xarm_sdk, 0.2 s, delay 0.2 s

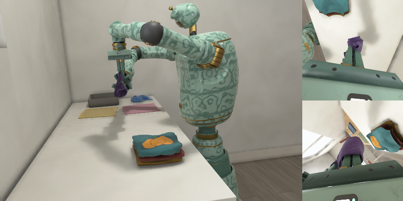R 476 59 1063, 22 92 -33, -47 -19 -86, 3. L 467 84 1142, 1 1 -100, 97 -25 0, 5. Base. Camera 506 1372 1282, -13 -97 -22, -99 15 -6
right.set_servo_cartesian([476.4, 58.6, 1062.7, -110.9, 23.0, -21.9])
right.set_gripper_position(26)
left.set_servo_cartesian([466.7, 84.2, 1141.8, 179.8, -0.6, 75.6])
left.set_gripper_position(37)
base.move(0.0, 0.0, 0.0)

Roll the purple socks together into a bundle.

right.set_servo_cartesian([476.7, 58.9, 1062.2, -111.8, 28.5, -24.1])
right.set_gripper_position(4)
left.set_servo_cartesian([451.6, 85.7, 1128.6, 179.9, -0.6, 75.7])
left.set_gripper_position(1)
base.move(0.0, -0.1, 0.0)
